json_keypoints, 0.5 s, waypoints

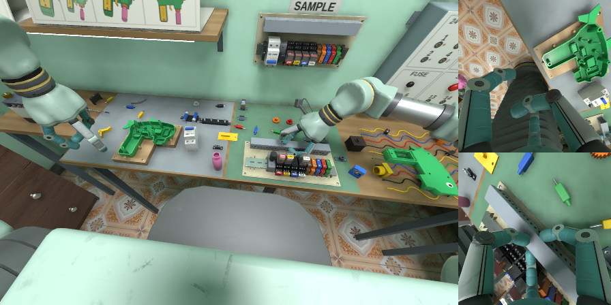R 465 -148 26, -4 50 -86, 13 -86 -50, 24, tips 0 -17 129, 20 6 131, -21 5 131. L 324 401 147, 0 0 -100, 100 0 0, 60, tips 0 -28 106, 38 -22 147, -37 -22 146. Base. Head 7 55. Camera 96 9 475, 57 7 -82, 12 -99 0
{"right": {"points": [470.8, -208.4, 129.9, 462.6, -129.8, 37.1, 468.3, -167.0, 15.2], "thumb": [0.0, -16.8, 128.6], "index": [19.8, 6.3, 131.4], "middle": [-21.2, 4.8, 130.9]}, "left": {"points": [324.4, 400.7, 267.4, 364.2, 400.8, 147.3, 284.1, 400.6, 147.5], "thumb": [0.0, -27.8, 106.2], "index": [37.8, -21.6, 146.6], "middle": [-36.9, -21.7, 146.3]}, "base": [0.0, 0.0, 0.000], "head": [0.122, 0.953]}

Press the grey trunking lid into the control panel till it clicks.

{"right": {"points": [469.8, -208.2, 128.8, 460.7, -123.4, 39.5, 468.3, -172.9, 10.5], "thumb": [0.0, -26.4, 129.9], "index": [27.4, 11.6, 131.5], "middle": [-28.6, 10.9, 130.8]}, "left": {"points": [324.5, 400.7, 267.3, 364.4, 400.8, 147.3, 284.1, 400.7, 147.4], "thumb": [0.0, -27.9, 105.7], "index": [37.9, -21.7, 146.6], "middle": [-37.0, -21.8, 146.2]}, "base": [0.0, -0.1, 0.000]}
